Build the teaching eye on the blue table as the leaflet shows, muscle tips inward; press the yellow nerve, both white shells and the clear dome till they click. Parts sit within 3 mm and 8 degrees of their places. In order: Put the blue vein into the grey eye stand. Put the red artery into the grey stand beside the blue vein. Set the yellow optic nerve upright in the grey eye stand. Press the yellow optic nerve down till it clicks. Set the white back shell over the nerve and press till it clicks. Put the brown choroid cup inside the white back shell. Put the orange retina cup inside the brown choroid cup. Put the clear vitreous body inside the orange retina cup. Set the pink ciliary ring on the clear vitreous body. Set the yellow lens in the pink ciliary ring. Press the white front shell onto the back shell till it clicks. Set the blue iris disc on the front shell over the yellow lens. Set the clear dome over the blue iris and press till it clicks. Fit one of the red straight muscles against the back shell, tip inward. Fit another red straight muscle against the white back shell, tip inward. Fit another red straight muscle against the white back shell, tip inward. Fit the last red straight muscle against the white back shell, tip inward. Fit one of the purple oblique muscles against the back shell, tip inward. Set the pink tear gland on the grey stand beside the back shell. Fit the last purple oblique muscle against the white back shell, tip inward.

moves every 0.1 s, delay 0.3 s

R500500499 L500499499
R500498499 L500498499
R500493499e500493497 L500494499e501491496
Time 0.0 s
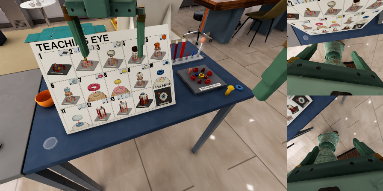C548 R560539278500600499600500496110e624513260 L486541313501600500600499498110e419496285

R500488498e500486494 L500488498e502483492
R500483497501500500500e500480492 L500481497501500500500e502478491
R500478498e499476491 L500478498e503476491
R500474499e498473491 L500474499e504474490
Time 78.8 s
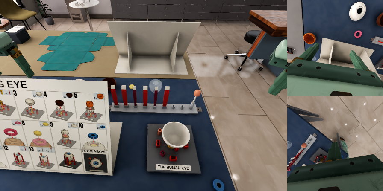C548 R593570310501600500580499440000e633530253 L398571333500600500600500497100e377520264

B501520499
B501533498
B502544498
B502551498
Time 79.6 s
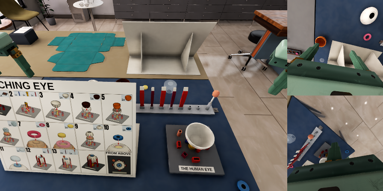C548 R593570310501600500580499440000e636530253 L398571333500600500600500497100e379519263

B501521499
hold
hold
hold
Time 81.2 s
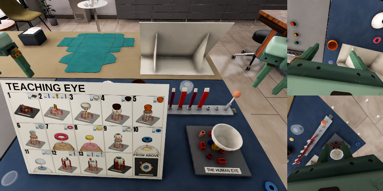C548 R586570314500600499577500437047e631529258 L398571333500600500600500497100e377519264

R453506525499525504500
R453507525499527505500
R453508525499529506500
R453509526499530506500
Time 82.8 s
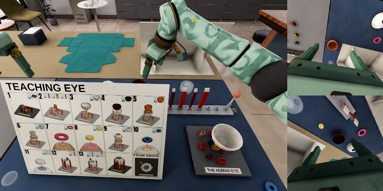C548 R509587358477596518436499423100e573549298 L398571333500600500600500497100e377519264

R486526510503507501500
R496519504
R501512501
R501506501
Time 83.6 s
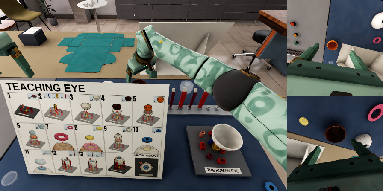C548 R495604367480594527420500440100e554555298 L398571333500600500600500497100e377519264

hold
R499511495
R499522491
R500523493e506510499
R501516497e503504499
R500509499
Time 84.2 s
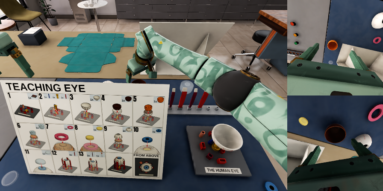C548 R495606367480594527420500440100e554556297 L398571333500600500600500497100e377519264

R500505499
hold
hold
hold
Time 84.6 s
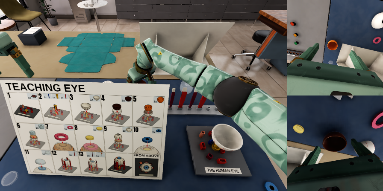C548 R495614365480594527420500440100e555559297 L398571333500600500600500497100e377519264

hold
R500499499500500500470
hold
hold
hold
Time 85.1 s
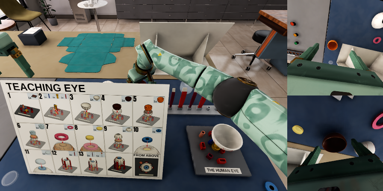C548 R495614365480594527420500440100e555559297 L398571333500600500600500497100e377520264

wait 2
R500494500
R500485500
R501472498500499500500
R502462497500496500500
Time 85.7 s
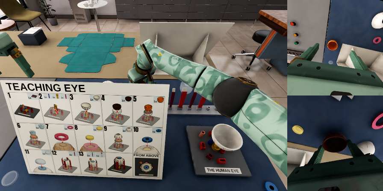C548 R495614365480594527420500440075e555559297 L398571333500600500600500497100e377519264

R504455494500492500500
R507451490499488500500
R513451485499485500500
R517454480499484500500
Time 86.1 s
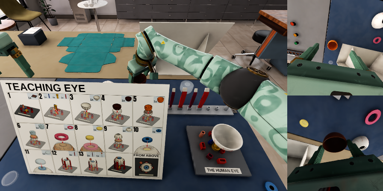C548 R496601364479594527422500437075e558554298 L398571333500600500600500497100e377520264

R522460474499482500500
R527466469499480500500
R531473465499479500500
R534479463499478500500e543496489
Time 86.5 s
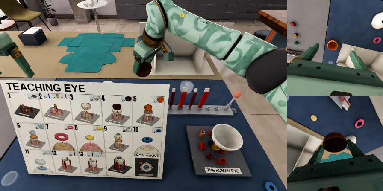C548 R501581357473594521438500421075e568543299 L398571333500600500600500497100e377520264

R535486461499477500500
R536492459498477500500
R537497459498476500500
R538500459499476500500
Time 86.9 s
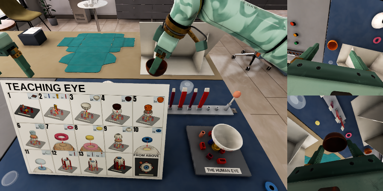C548 R515570343468594513465501406075e586538296 L398571333500600500600500497100e377520264

R538504459499477500500
R538507458498478499500
R538509459498479499500
R537511460499480500500
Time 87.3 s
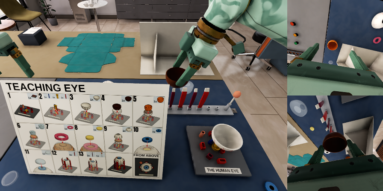C548 R532570323465594500503501400075e608539285 L398571333500600500600500497100e377520264

R537513460499482500500
R537516461499483500500
R536517463499485500500
R534518465499488500500
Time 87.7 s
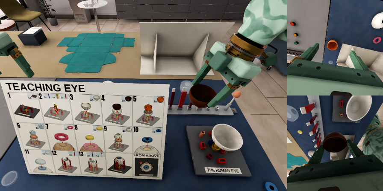C548 R546573308467594491528501404075e619540275 L398571333500600500600500497100e377520264

R526518473499493499500
R516516483499497499500
R507513492
R503508497
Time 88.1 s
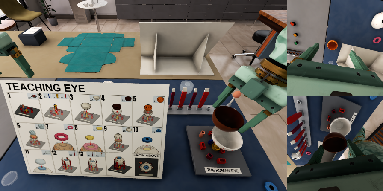C548 R560580293469594485546501411075e631542259 L398571333500600500600500497100e377520264

hold
hold
hold
hold
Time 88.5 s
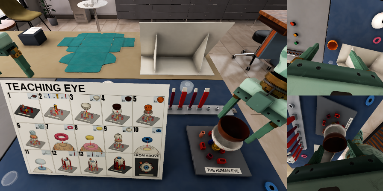C548 R563585290470594483547500412075e634543253 L398571333500600500600500497100e377519264

R500500499
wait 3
R501507498
R502514497
R502517497
R501516499
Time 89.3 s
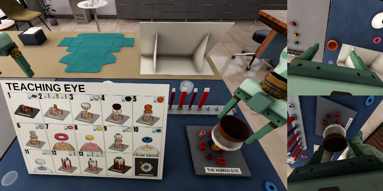C548 R564585290470594484547500412075e634543252 L398571333500600500600500497100e377519264

R500512499
R500507500
R500504500
R500503500
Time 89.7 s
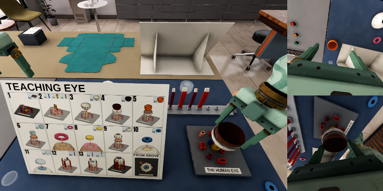C548 R564593289470594483547500412075e635545251 L398571333500600500600500497100e377519264

R500502499
R500501499
hold
hold
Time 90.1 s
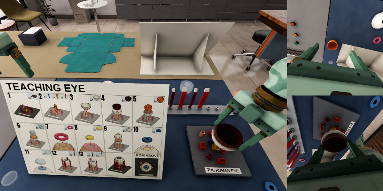C548 R564594289470594483547500412075e635546251 L398571333500600500600500497100e377519264

R500500500500499500510 L500499499500500500493
hold
hold
L500500500
R501494500 L500505497
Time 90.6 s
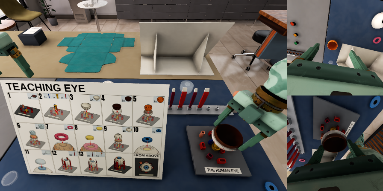C548 R564595289470594483548500412085e635546251 L398571333500600500600500497093e377519264

R504485502 L499513491500501500500
R511476507502496497500 L499522485500502500500
R522471515505490493500 L498530481500504500500
R531470522507485490500 L498537480500505500500
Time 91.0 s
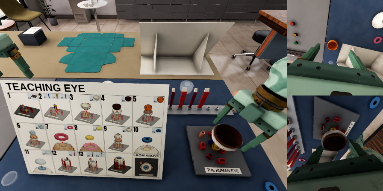C548 R564593290470594483548500412085e634546251 L397572332500600500600500497093e376520264

R537469526509481487500 L498540479500505500500
R539470528510480487500 L499539480500505499500
R538472528510482488500 L498536481500504499500
R532479523508486491500 L499529486500503500500
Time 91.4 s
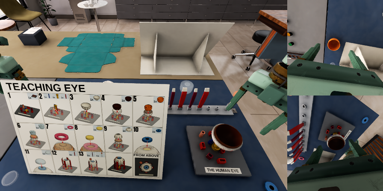C548 R575581297482598487562501421085e634540253 L397586325499600500600501491093e372527258

R523487517505491495500 L500520493
R515494511503496497500 L500512497
R508498505 L500507499
R504499502501499499500 L500503499
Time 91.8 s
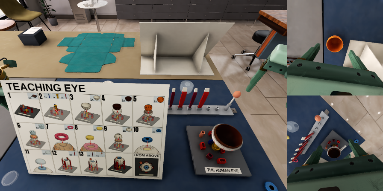C548 R589571308498600498579500438085e633533254 L396601318500600500599500486093e369533252

hold
hold
hold
L499510499
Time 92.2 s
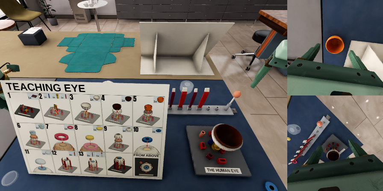C548 R592570310500600500580500440085e633532253 L396603318500600500599500486093e368534252

L499521499
L499521500
L500515500
L500508499
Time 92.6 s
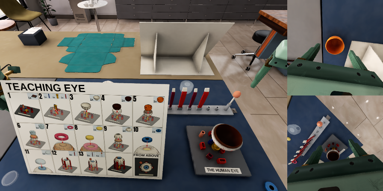C548 R592570310500600500580500440085e633532254 L396606318500600500599500486093e368535253

L500504499
hold
L500500500
hold
